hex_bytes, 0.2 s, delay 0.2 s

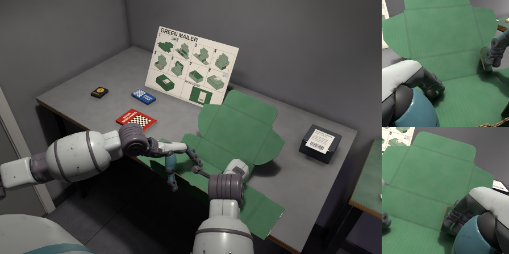R 134 841 679, -13 94 33, 66 -17 74, 76, tips 21 10 153, 29 106 154, 6 106 154. L -3 869 735, 38 88 -29, -60 -1 -80, 119, tips 23 9 151, 30 -130 154, 6 -130 155. Base. Camera 900, 1 66 75, 100 -2 0

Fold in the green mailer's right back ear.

6297D776B7AF7EB7F93348007E98018068107FE80080080080080080080080080008D800800800800800800800800800800800800
